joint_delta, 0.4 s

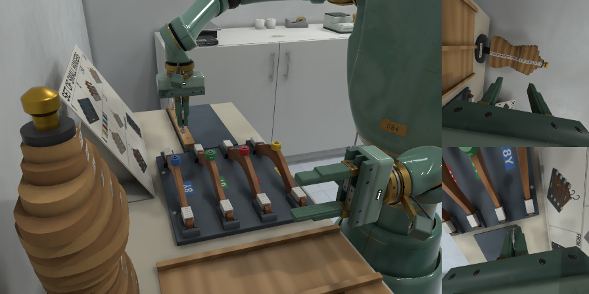R joints 83 66 -94 98 108 -90 -8, 458 -386 112, 1 0 -100, 93 -38 1, 3. L joints 38 37 -68 111 -34 -52 15, 541 78 189, 93 -36 0, 0 0 100, 52. Torso joints 354. Base. Camera 869 322 487, -53 -70 -49, -80 60 0

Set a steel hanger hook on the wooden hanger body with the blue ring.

R567351501415572419619497 L500500500500499501501500 B500500500
